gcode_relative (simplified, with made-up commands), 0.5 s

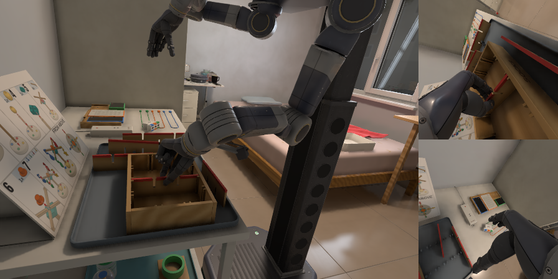R 466 -173 1128, 2 12 -99, 55 -83 -9, 96, tips 15 -12 123, 21 106 124, 4 106 125, -13 107 122, -28 104 102. L 473 169 837, 45 -3 -89, -1 100 -4, 0, tips 14 -38 124, 23 -53 126, 6 -54 125, -9 -40 59, -20 -38 55. Base. Camera 545 689 1150, -30 -89 -35, -96 28 10

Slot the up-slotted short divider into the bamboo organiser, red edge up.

T2 G91 G1 X0.0 Y0.0 Z0.0 A0.0 B0.0 C0.0 S16.0
T2 M100 (thumb) -1.0 16.6 2.3
T2 M100 (index) 1.1 -15.2 1.5
T2 M100 (middle) 0.1 -13.8 1.3
T2 M100 (ring) 0.2 0.2 2.6
